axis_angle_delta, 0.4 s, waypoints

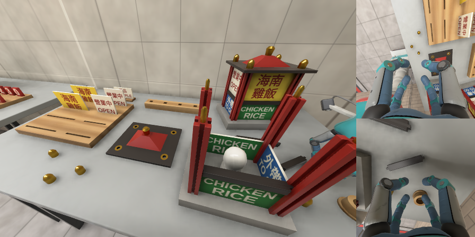R 412 -280 67, 0 0 -100, -45 -89 0, 41, tips 0 -27 123, 27 0 123, 0 27 123, -27 0 123. L 263 400 318, -1 -1 -100, 83 56 -1, 36, tips 0 25 123, 25 0 123, 0 -25 123, -25 0 123. Base. Head 15 35. Camera 162 23 308, 79 21 -57, 26 -97 0

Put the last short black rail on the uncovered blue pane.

right position: 0.1 0.9 -0.4; rotation: 0.00 0.01 1.00 15.9; gripper: 4.2; thumb: 0.0 -0.1 0.0; index: 0.1 0.0 0.0; middle: 0.0 0.0 0.0; ring: 0.0 0.0 0.0
left position: 0.0 0.0 0.0; gripper: 3.6; thumb: 0.0 0.0 0.0; index: 0.0 0.0 0.0; middle: 0.0 0.0 0.0; ring: 0.0 0.0 0.0
base: 0.0 0.0 0.0
head: -0.1 0.0
